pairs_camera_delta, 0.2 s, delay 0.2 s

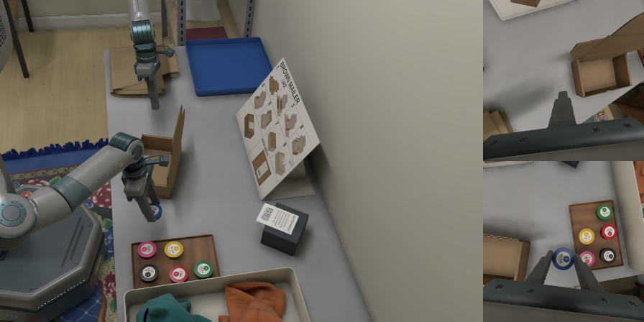R -260 142 1469, 14 68 72, -9 73 -67, 54. L -300 -193 1731, 7 84 53, -9 54 -84, 0. Base. Camera 2092, 9 -67 -74

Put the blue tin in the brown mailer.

R: position x=-24 y=-77 z=+59 rotation rx=+0.1 ry=-0.4 rz=+0.3 grip=-5 | L: position x=+0 y=+0 z=+0 | base forward=+0 left=+0 turn_left=+0.0
